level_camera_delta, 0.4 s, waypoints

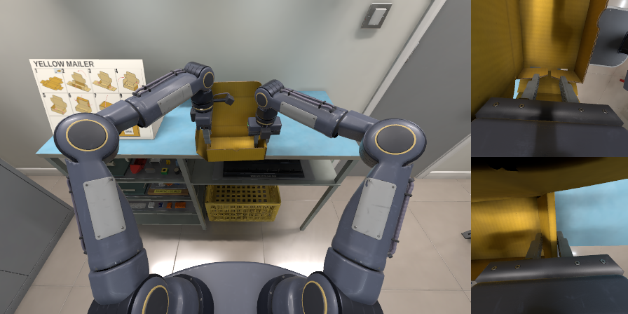R 98 505 511, -1 100 9, 100 1 6, 27. L -103 464 511, 1 100 -2, 4 -2 -100, 39. Base. Head 0 49. Camera 535, 0 75 66, 100 0 0

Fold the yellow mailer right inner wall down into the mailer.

R502501500500500499474 L500507500498500500501 B500500500 E500500
